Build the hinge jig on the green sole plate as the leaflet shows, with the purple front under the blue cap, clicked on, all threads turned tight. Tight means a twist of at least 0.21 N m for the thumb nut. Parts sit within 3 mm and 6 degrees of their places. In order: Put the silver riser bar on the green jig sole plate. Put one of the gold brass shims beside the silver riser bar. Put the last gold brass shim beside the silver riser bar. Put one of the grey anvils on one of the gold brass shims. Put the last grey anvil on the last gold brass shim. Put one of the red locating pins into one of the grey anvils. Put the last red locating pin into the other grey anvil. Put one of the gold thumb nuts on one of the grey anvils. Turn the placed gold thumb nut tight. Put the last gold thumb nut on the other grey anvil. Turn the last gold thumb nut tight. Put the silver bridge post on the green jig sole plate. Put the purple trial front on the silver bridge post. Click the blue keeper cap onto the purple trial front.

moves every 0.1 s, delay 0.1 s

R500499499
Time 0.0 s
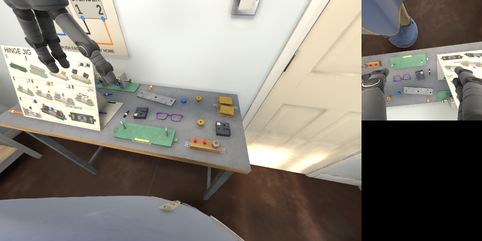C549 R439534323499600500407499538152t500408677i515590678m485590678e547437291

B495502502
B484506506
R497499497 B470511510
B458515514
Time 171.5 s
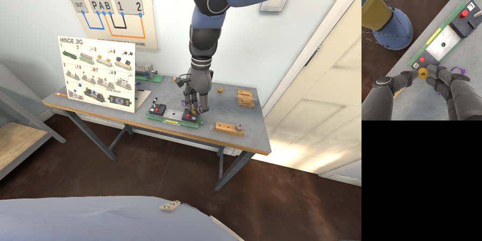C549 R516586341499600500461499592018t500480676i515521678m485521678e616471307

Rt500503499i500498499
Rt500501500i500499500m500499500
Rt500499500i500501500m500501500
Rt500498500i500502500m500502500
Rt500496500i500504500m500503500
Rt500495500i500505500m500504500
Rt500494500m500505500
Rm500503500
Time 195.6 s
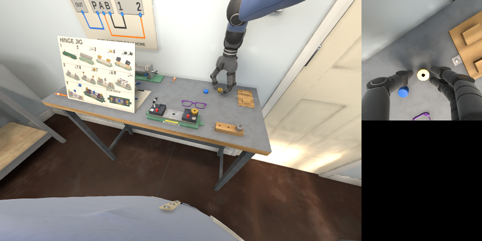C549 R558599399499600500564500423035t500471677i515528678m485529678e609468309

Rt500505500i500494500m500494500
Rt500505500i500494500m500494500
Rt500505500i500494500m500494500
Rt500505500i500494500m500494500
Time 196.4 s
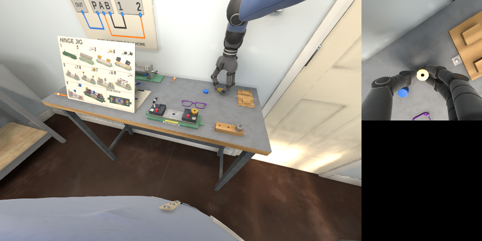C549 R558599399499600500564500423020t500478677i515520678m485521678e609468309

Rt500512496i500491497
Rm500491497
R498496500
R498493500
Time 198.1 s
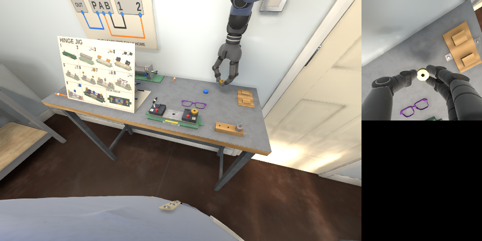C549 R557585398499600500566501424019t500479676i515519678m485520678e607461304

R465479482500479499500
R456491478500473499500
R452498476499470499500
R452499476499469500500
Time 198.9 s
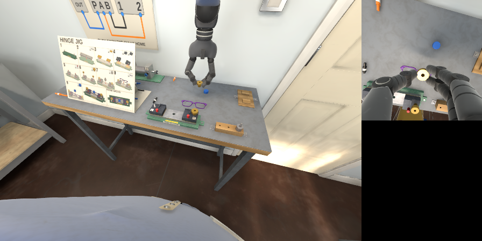C549 R521578380501600500600499495019t500479676i515519678m485520678e587447298

R451500475499469500500
R451499475499469501500
R452499475499469501500
R452499475500469501500
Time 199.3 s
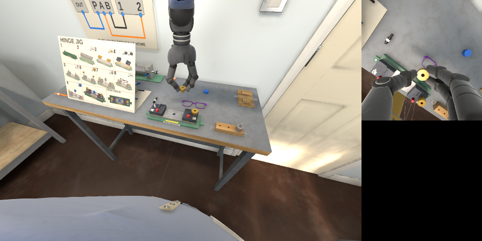C549 R500578369501600500591499542019t500479676i515519678m485520678e574443296

R451499475500469501500
R452499475500470500500e466493493
R456500477499472500500e467494493
R462501480499476501500
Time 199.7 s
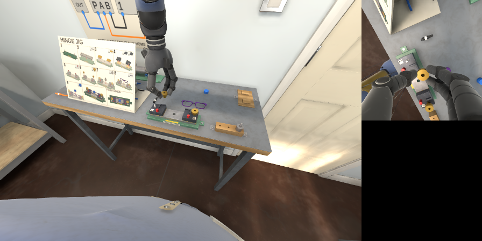C549 R479578359501600501563498578019t500479676i515519678m485520678e559439293

R475506487500485501500
R488511493500493501500
R496509497500497501500
hold
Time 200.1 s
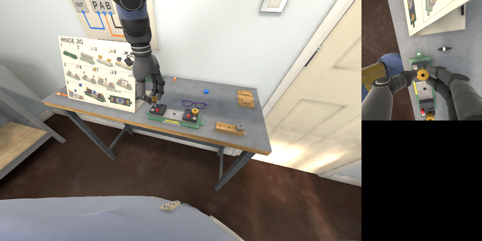C549 R470582354501600501546499589019t500479676i515519678m485520678e550439293

hold
hold
hold
hold
R500499500
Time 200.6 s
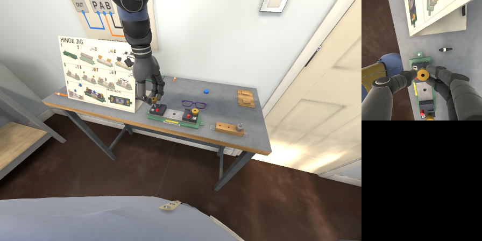C549 R470582354500600501546499589019t500479676i515519678m485520678e550439293

hold
hold
hold
R500501499500500499500
R500503499
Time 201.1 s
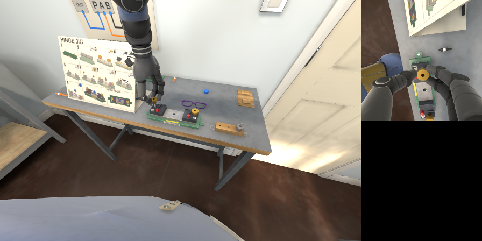C549 R470582354500600501546499589019t500479676i515519678m485520678e550439293

R499504499
R499504499
R499504499
R500504499
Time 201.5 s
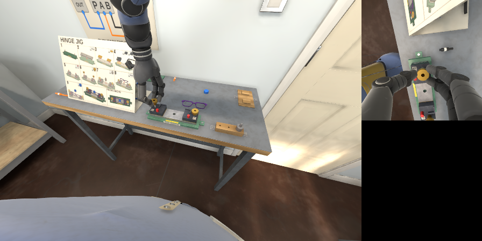C549 R470584354501600501546499589019t500479676i515519678m485520678e549440294

hold
R499500499
hold
hold
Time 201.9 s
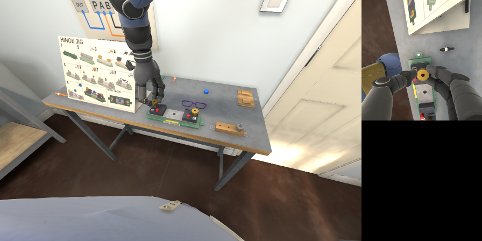C549 R470585354501600501546499589019t500479676i515519678m485520678e549440295

R500501499
R500503499500502500500
R499502499500513500500
R499500500500526500500
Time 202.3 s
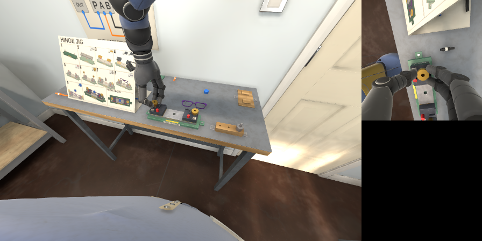C549 R470587354501600501549499587018t500479676i515520678m485520678e549441296

R499499500500539500500
R499499500500548500500e513513517
R500499500500552500500
R500498500501553500500
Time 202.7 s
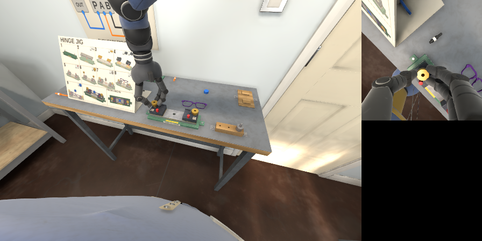C549 R470587354500600500590500543018t500479676i515519678m485520678e554445301

R500499500501552499500
R500499499500550499500e512516516
R500498499500550500500
R500498499501550500500
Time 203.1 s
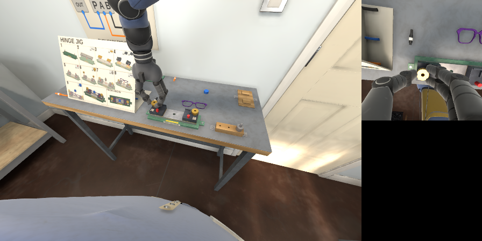C549 R470587355500600499595500468018t500478676i515519678m485520678e561452309

R500499499501550500500e511516514
R500498499500550500500
R501498499500550499500
R501499499500550499500e508516513
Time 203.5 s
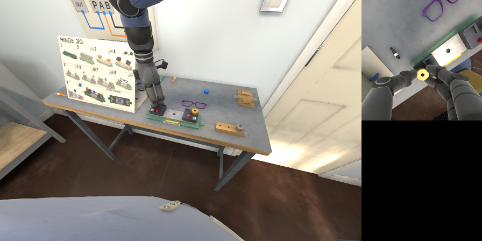C549 R470587355499600500547500412018t500478677i515519678m485520678e566459315

R500498498501550500500
R500498498501550500500
R501498498500549500500e507516511
R500498498500550500500
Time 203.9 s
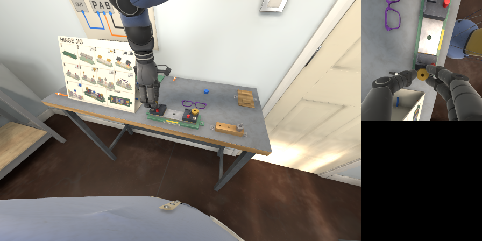C549 R471587355499600501474500404018t500478677i515519678m485520678e570466320

R500498497500549500500t500513495i500493498m500493498
R500498497500548500500e505514510
R499498497500548500500
R499498497500547499500
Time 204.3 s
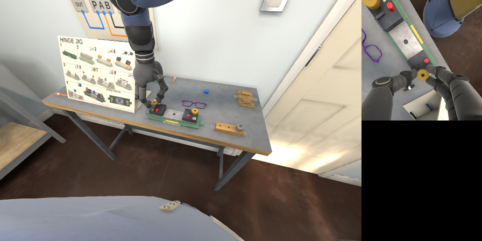C549 R471587355499600501416500446019t500478676i515519678m485520678e573473325

R499498497500547500500e502514508
R498498497501548500500
R498498497501548500500
R498498497500545500500e501512507
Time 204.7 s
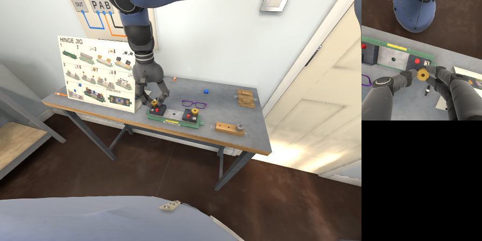C549 R471587354500600501401500516018t500479676i515519678m485521678e575479328

R498498498500543500500e499506504
R498498498500541500500e495487493
R498498498500537500500e491469482
R498498498500530500500e490468480
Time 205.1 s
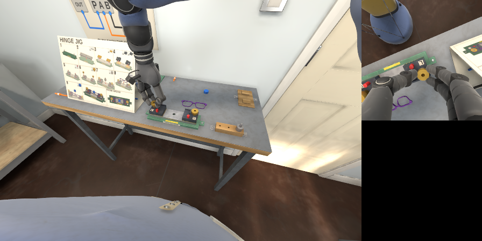C549 R471587354500600501430500571018t500479676i515520678m485521678e574480329

R499498498500516500500
R499498499t500511496i500491497m500490497
hold
hold
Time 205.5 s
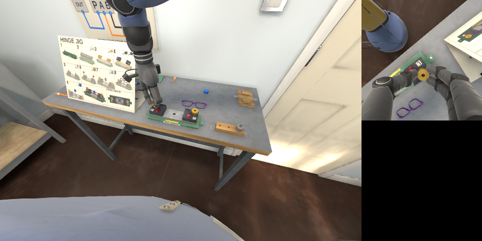C549 R471587354501600501446500584018t500479676i515520678m485521679e571471324

R499498499500500500500t500507497i500494498m500493498
Rt500502500i500499500m500498500
Rt500499500i500501500m500501500
Rt500498500i500503500m500503500
Rt500497500i500504500m500504500
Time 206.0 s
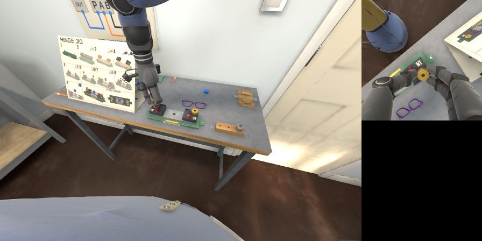C549 R471586354501600501446500584020t500478677i515520679m485522679e572471324

Rt500494500i500506500m500505500
Rt500494500i500505499m500504499
Rt500496500m500502499
Rt500499500i500501499m500500499
